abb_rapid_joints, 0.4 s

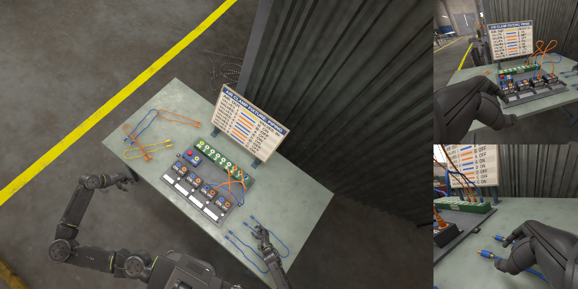R joints -9 73 -29 113 22 -9 97, 434 -273 39, 19 69 -70, 96 -27 0, 14, tips 12 21 104, 13 58 105, 6 36 63, -9 34 55, -18 33 50. L joints 108 106 -101 104 127 -69 -9, 374 419 282, -15 -55 -82, -97 25 0, 14, tips 12 -21 104, 13 -58 105, 5 -36 62, -9 -34 55, -18 -33 50. Torso joints 815. Base. Camera 108 12 1652, 42 5 -90, 32 -94 10
T_ROB_R: MoveAbsJ [-9.0,72.9,-29.4,112.7,22.2,-9.1,96.7], vmax, fine, tool0;
T_ROB_R: g_MoveTo 13.6;
T_ROB_R: Set_thumb [12.4,20.9,104.4];
T_ROB_R: Set_index [13.0,58.1,105.0];
T_ROB_R: Set_middle [5.6,36.1,62.7];
T_ROB_R: Set_ring [-8.6,33.6,55.3];
T_ROB_R: Set_little [-18.3,32.8,50.0];
T_ROB_L: MoveAbsJ [108.4,105.7,-100.5,103.8,127.4,-69.4,-9.0], vmax, fine, tool0;
T_ROB_L: g_MoveTo 13.7;
T_ROB_L: Set_thumb [12.4,-20.8,104.4];
T_ROB_L: Set_index [13.0,-57.9,105.0];
T_ROB_L: Set_middle [5.4,-36.4,61.9];
T_ROB_L: Set_ring [-8.5,-33.9,55.1];
T_ROB_L: Set_little [-18.1,-32.9,50.0];
Set_torso [815.4];
Set_base [0.0,0.0,0.0];

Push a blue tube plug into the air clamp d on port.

T_ROB_R: MoveAbsJ [-2.9,66.3,-33.5,111.7,21.9,-14.9,93.9], vmax, fine, tool0;
T_ROB_R: g_MoveTo 13.5;
T_ROB_R: Set_thumb [12.3,21.0,104.4];
T_ROB_R: Set_index [12.9,58.6,105.0];
T_ROB_R: Set_middle [5.6,36.1,62.8];
T_ROB_R: Set_ring [-8.7,33.6,54.6];
T_ROB_R: Set_little [-18.0,33.2,49.5];
T_ROB_L: Set_thumb [12.2,-20.7,104.1];
T_ROB_L: Set_index [12.8,-57.4,104.7];
T_ROB_L: Set_middle [5.3,-35.7,61.2];
T_ROB_L: Set_ring [-8.5,-33.8,54.5];
T_ROB_L: Set_little [-17.9,-32.9,50.1];
Set_base [0.1,0.1,0.0];
